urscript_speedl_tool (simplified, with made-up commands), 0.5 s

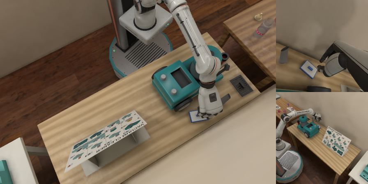R 318 985 248, -5 100 -4, 32 -2 -95, 3, tips 22 48 176, 23 84 178, 9 62 106, -14 57 93, -30 56 84. Base. Camera 1133, -4 94 34, 100 4 0

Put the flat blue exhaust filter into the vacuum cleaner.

speedl(in_tool([0.005, 0.001, 0.119, -0.01, 0.19, 0.25]), a=5)
rq_move(241)
set_thumb([0.000, 0.000, 0.000])
set_index([0.000, 0.000, 0.000])
set_middle([0.000, 0.000, 0.000])
set_ring([0.000, 0.000, 0.000])
set_little([0.000, 0.000, 0.000])
set_base([0.000, 0.000, 0.000])
